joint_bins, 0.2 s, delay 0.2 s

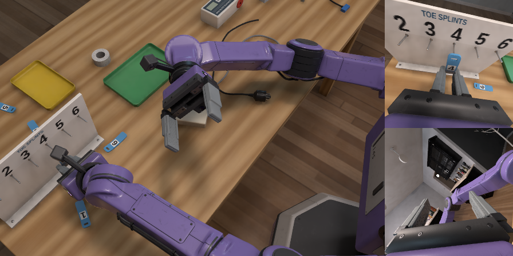R joints 91 -2 123 46 135 81 -49, 526 166 1098, -39 91 17, 62 40 -67, 94. L joints 117 26 50 52 124 37 -19, 804 225 892, 75 -29 -59, -36 -93 0, 20. Torso joints 506. Base. Camera 412 506 1669, 17 -51 -85, -95 -31 0

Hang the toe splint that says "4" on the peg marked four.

128 128 128 128 128 128 128 255 120 119 132 109 130 137 119 3 128 128 128 128
